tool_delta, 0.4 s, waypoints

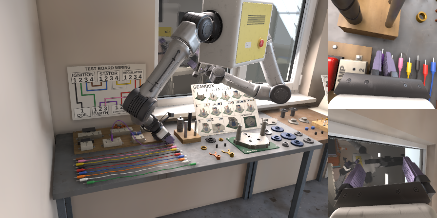R 165 226 1446, -75 -48 46, 10 -76 -64, 94. L 50 629 1227, 66 72 23, 33 0 -94, 9. Base. Camera 1411, 1 35 94, 100 -3 0

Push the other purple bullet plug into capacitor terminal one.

R500500500 L556470383473470537491 B500500500
